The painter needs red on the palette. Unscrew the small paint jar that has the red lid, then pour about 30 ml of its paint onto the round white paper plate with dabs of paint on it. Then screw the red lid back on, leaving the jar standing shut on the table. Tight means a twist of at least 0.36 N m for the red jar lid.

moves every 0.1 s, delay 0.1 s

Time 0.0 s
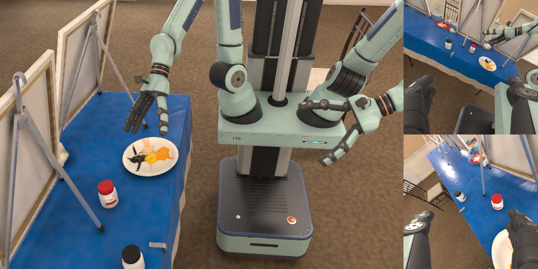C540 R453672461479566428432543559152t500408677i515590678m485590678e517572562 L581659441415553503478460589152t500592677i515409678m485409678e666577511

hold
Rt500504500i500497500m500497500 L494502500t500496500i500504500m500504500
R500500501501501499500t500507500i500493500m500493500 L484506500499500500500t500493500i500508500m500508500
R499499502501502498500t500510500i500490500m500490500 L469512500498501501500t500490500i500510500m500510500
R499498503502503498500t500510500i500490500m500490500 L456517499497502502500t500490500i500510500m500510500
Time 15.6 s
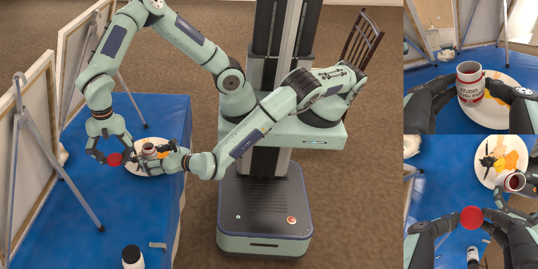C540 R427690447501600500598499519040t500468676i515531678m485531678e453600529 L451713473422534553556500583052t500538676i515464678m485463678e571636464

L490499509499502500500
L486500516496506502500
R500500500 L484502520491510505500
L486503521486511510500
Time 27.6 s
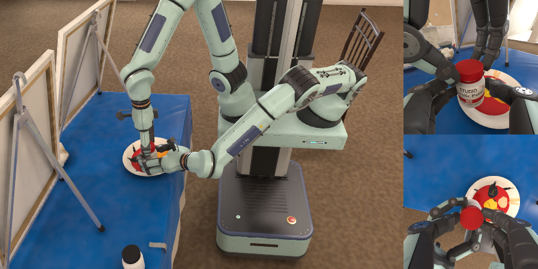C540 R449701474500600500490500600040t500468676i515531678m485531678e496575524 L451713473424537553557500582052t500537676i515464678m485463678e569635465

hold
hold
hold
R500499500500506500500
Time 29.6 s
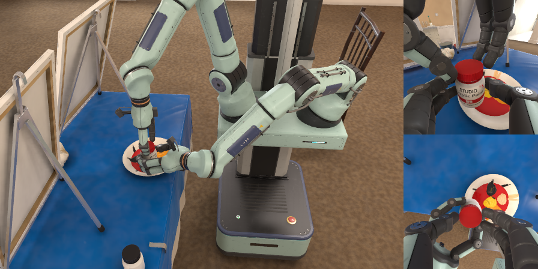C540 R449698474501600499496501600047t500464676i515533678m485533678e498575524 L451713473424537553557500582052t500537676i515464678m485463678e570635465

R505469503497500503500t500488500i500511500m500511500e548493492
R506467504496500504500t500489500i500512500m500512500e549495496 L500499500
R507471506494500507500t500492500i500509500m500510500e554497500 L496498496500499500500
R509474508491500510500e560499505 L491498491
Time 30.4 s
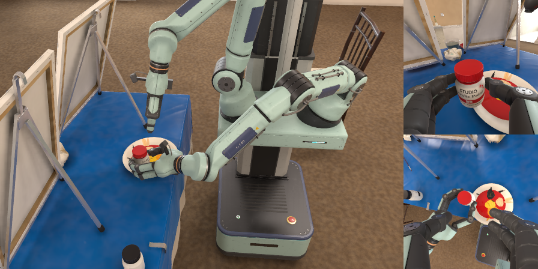C540 R456675480479595479494520598079t500448676i515550678m485550678e541572528 L443712465420537548551500586052t500537676i515464678m485463678e567639466

R509495508498500502500 L463500465500480500500
R504498504 L463504465500477500500
L466510467500477500500
L470517471499480501500
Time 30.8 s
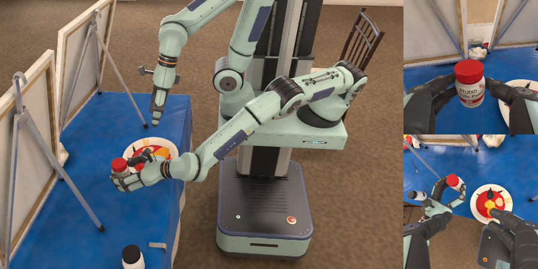C540 R459673482475594476493523597079t500448676i515550678m485551678e551574534 L427713450410537524526499597052t500537676i515464678m485463678e561646470

R500500500500500500500 L478522479499485501500
L485522486500491500500
L491519491500495500500
L495517495
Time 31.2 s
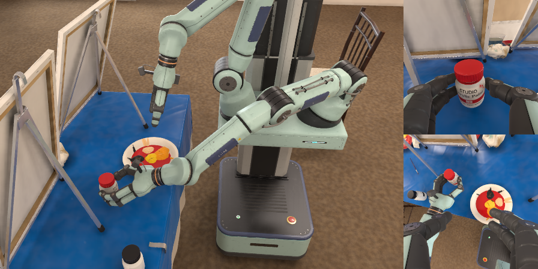C540 R459673482475594476493523597079t500448676i515550678m485551678e551574533 L419721441408537508509499600052t500537676i515464678m485463678e556658473

L498514497
L499510499
L499507499
L500506500
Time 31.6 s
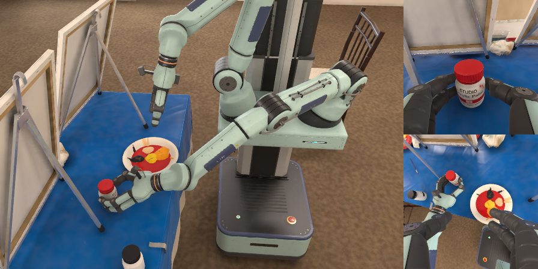C540 R459673482475594476493523597079t500448676i515550678m485551678e551574533 L418727440407537507507500600052t500537676i515464678m485463678e554665473

hold
L500500500
hold
hold
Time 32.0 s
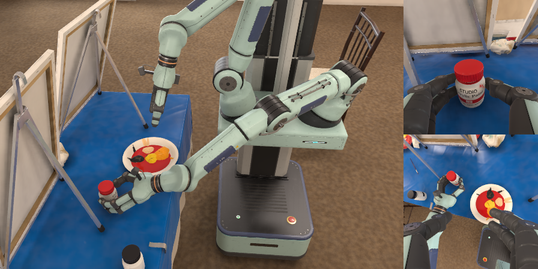C540 R459673482475594476493523597079t500448676i515550678m485551678e551574533 L418728440407537507507500600052t500537676i515464678m485463678e554666473

hold
hold
Lt500490498i500509498m500509498
Lt500499500i500501500m500501500
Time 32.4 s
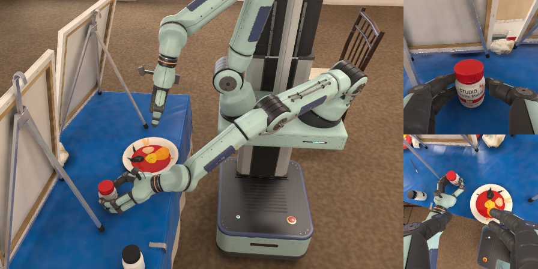C540 R459673482475594476493523597079t500448676i515550678m485551678e551574533 L418728440407537507507500600052t500537676i515464678m485463678e554666474

Lt500501500i500499500m500499500
hold
Lt500500499i500499500m500499500
Li500499500m500499500
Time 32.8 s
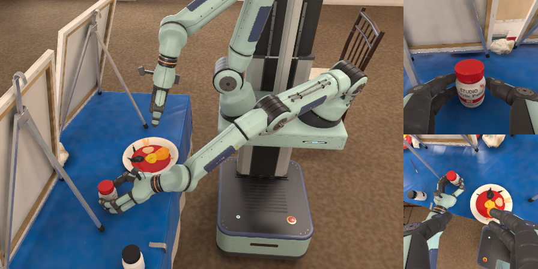C540 R459673482475594476493523597079t500448676i515550678m485551678e551574533 L418728440407537507507500600056t500540676i515462679m485461678e554666474

Lt500504500i500494500m500495500
L500500500t500509501i500490500m500492500
Lt500513501i500489500m500490500
Li500491500m500491500
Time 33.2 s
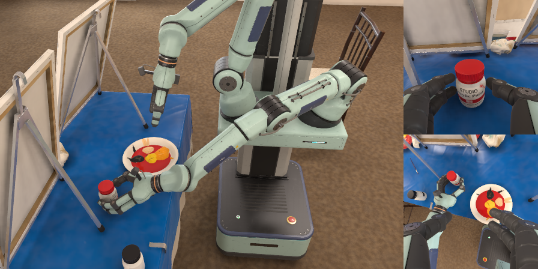C540 R459673482475594476493523597079t500448676i515550678m485551678e551574533 L418728440407537507507500600068t500546676i515455679m485456678e554666474

Lt500505500
hold
L502499500
L504498499
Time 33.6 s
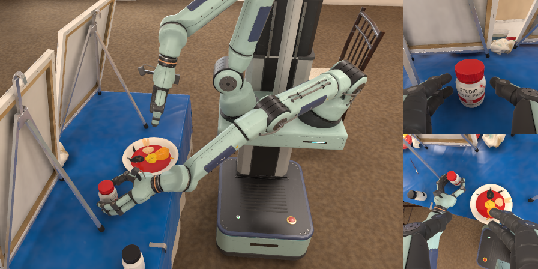C540 R459673482475594476493523597079t500448676i515550678m485551678e551574533 L418728440407537507507500600082t500553676i515449679m485449678e554666473

L509495499
L513494499e510479491
L518489498e514472488
L523486498e518468485
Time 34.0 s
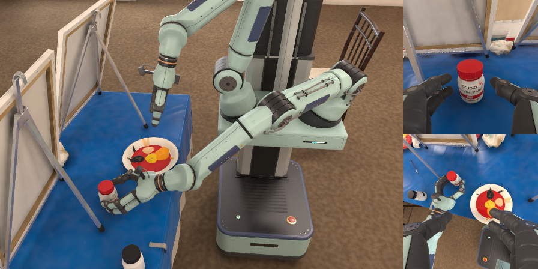C540 R459673482475594476493523597079t500448676i515550678m485551678e550574533 L422726440407537507507500600082t500553676i515449679m485449678e557661471

L528480498e523463483
L532475498e527459484
L531469498
L527466498
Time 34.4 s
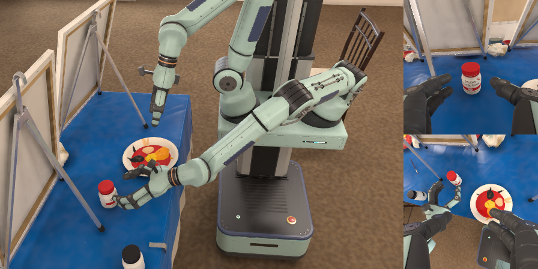C540 R459673482475594476493523597079t500448676i515550678m485551678e550573533 L434717439407537506507500600082t500553676i515449679m485449678e566646464

L519469499
L511475499
L504484500
L501493500
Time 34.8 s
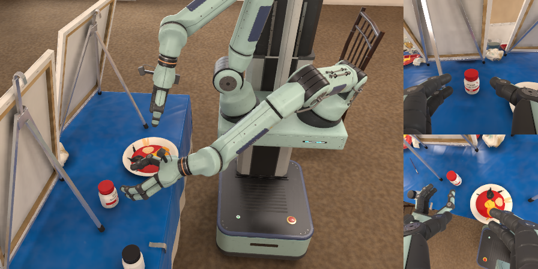C540 R459673482475594476493523597079t500448676i515550678m485551678e550573533 L441705438407537506507500600082t500553676i515449679m485449678e575632462

hold
hold
hold
hold
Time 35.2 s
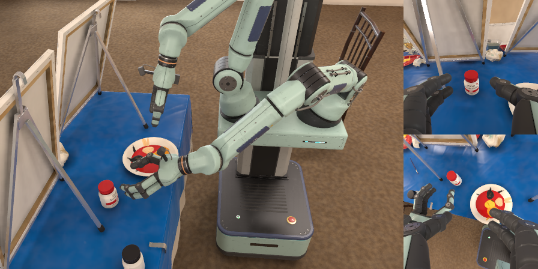C540 R459673482475594476493523597079t500448676i515550678m485551678e550573533 L441704438407537507507500600082t500553676i515449679m485449678e575631462

hold
hold
hold
hold
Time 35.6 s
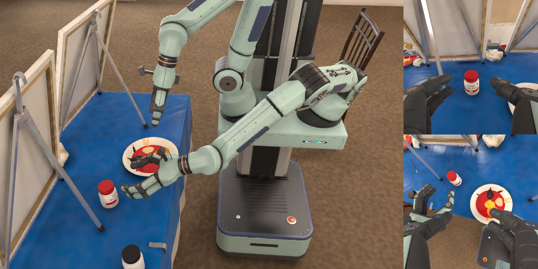C540 R459673482475594476493523597079t500448676i515550678m485551678e550573533 L441704438407537507507500600082t500553676i515449679m485449678e575631462

hold
hold
hold
hold
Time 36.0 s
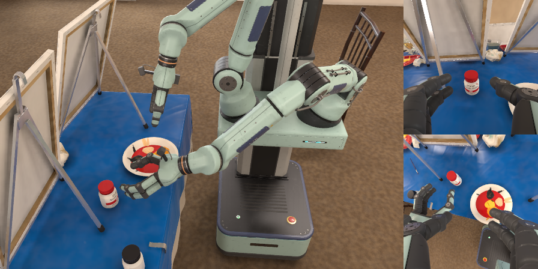C540 R459673482475594476493523597079t500448676i515550678m485551678e550573533 L441704438407537507507500600082t500553676i515449679m485449678e575631462

hold
hold
L500499500
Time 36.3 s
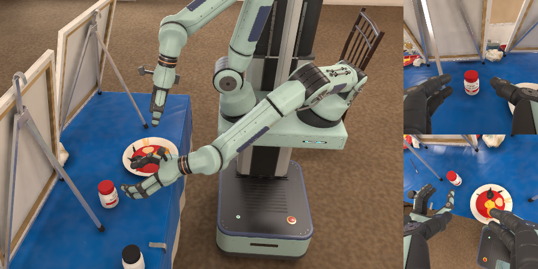C540 R459673482475594476493523597079t500448676i515550678m485551678e550573533 L441704438407537507507500600082t500553676i515449679m485449678e575631462

done
